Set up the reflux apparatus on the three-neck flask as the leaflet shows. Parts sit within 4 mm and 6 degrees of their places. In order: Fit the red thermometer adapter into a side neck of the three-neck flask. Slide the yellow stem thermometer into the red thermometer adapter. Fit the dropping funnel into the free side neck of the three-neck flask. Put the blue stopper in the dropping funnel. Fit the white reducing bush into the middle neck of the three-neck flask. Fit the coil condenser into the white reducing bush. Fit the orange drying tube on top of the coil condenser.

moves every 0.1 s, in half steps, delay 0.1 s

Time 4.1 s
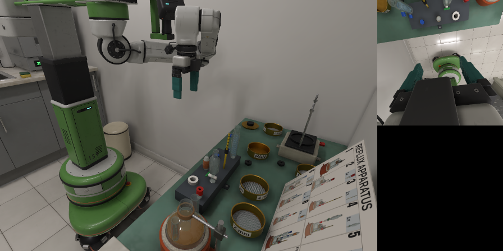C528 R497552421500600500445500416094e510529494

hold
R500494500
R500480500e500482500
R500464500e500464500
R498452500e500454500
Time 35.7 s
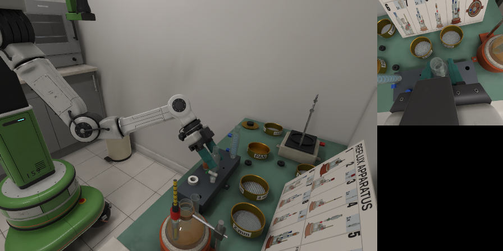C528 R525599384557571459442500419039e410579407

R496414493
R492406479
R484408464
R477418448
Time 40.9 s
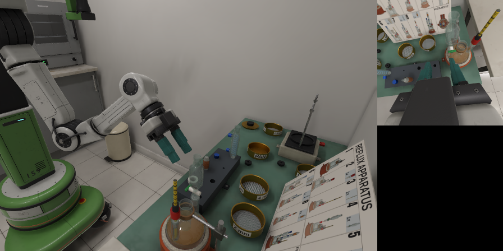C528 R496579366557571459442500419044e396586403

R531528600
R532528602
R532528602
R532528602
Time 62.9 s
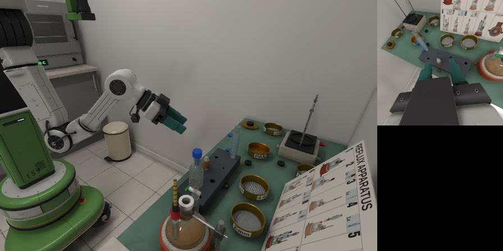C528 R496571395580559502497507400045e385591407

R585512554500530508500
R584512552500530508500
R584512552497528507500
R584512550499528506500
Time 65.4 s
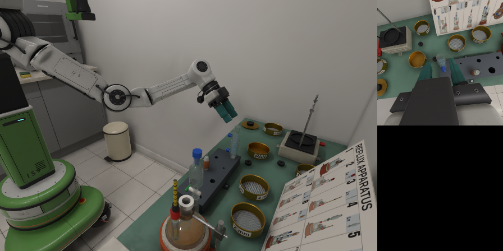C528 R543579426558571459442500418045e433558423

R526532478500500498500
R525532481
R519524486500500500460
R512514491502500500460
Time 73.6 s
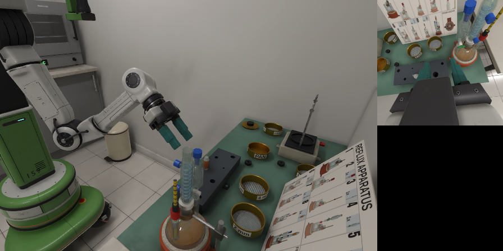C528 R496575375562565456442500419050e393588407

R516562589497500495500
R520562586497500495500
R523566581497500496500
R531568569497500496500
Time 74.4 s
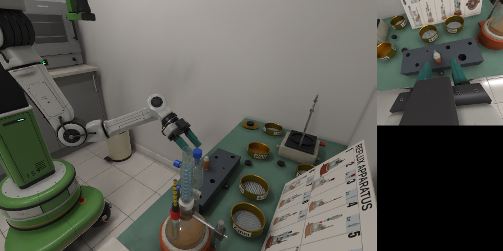C528 R508604408567558453442500419050e390590416

R512512498500500500500
R506504499
hold
R500500500
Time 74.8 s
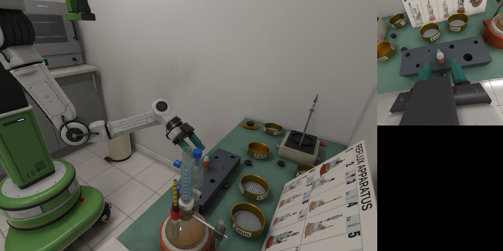C528 R511608408567557453442500419050e392589416

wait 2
R507508492
R515516485
R524524477
R530528475e521490483
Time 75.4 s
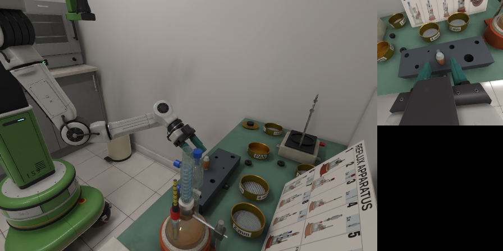C528 R512609407567557453442500419050e393588415

R530526477
R523520481498500500460
R514512489500498500460
R507506494500498500460
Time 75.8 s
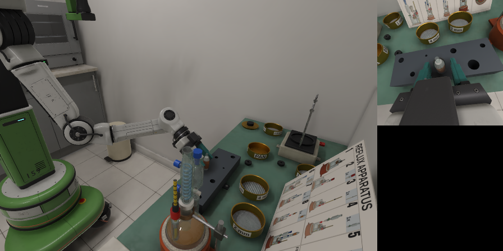C528 R518615402567557452442500419050e398586413

hold
R500500500500500500460
R500498500500500500466
hold
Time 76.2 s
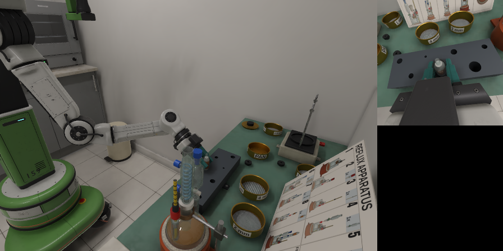C528 R520616401567557453442500418029e399586412

hold
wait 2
R500486500
R500470500
R500454500
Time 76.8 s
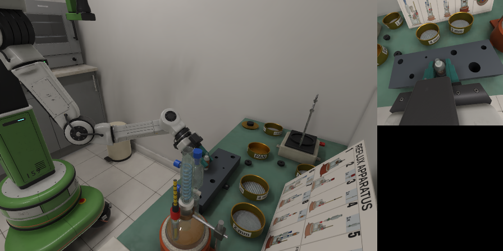C528 R520614401567557453442500418028e399586412

R500440500
R497420496
R496404491
R493398477
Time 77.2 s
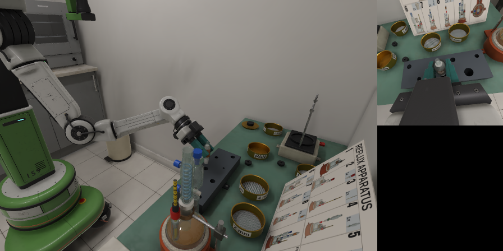C528 R520603401567557453442500418028e400585412

R488398464
R483404448
R479410437
R477418427
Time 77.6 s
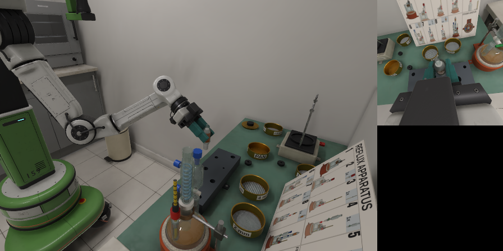C528 R517581393567557453443500418028e403583409

R476424423
R475428419
R473428420e512482459
R473428420
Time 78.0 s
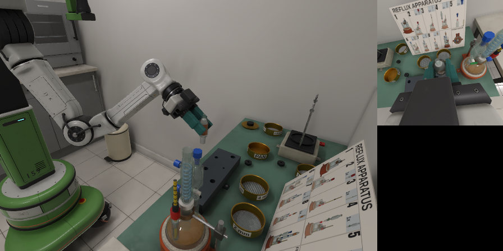C528 R512562375567557453442500418028e406581403

R475426419
R475428419
R473428418
R473430418
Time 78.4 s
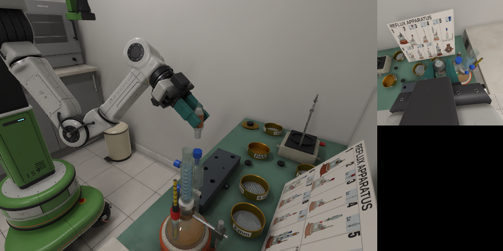C528 R507549359567557453442500418028e410576393

R473434420
R476454423
R480478433
R487502450
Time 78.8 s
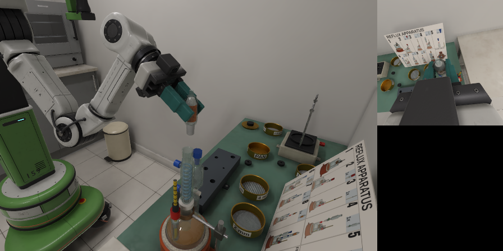C528 R501535340567557453442500418028e414569384

R493516467
R497518484
R498510492
hold
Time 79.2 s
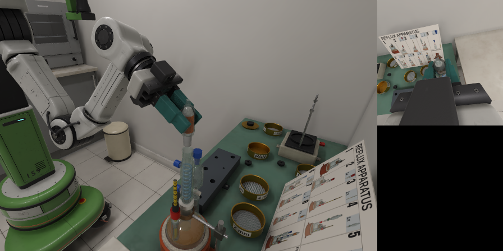C528 R500538334567557453442500418028e412569381

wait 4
R500500502
hold
hold
hold
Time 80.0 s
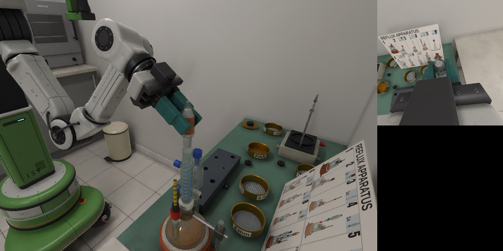C528 R500538334567557453442500418028e411570382

R500504502
R500510502
R500516502
R500518500
R500520500
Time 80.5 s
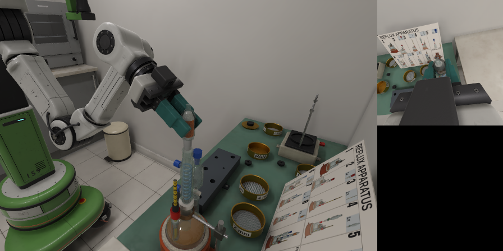C528 R500541334567557453442500418028e410571382

R500522500
R500522500
R500518500
R500512500
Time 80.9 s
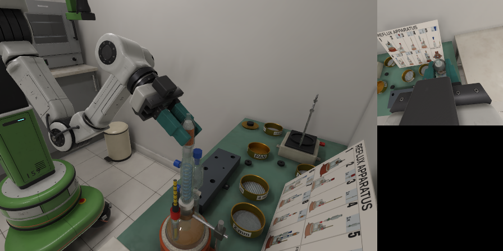C528 R501545334567557453442500418028e408573384

R500508500
hold
hold
R500502502500500500514
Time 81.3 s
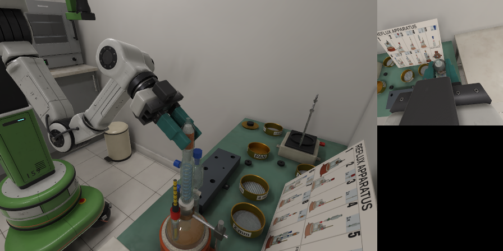C528 R501547334567557452442500418028e407574385

hold
hold
hold
hold
hold
